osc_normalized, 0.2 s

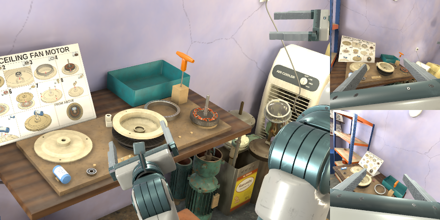R 502 -423 486, 90 38 -21, 42 -88 20, 128. L 502 201 307, 77 -63 -8, -55 -72 43, 128. Base. Camera -137 909 920, 54 -68 -48, -74 -66 10

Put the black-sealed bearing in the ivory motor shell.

[-0.005, -0.001, 0.002, 0.000, 0.000, 0.000, -1.00, -0.004, -0.001, 0.002, 0.000, 0.000, 0.000, -1.00, 0.034, -0.010, 0.071]
